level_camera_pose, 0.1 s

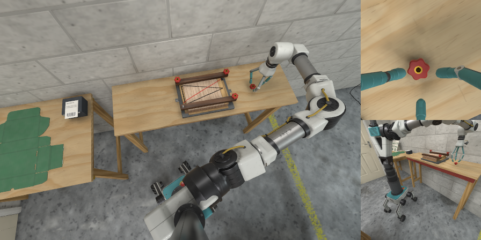R 466 915 581, 0 100 0, 66 0 -75, 52, tips 0 -32 200, 28 16 200, -28 16 200. Base. Head -34 69. Camera 1787, 0 93 36, 100 1 0
R616729395500600500566500425052t500500500i500500500m500500500 B500500500 E500500

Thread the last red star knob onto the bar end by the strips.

R617729396500600500579500439052i500499500
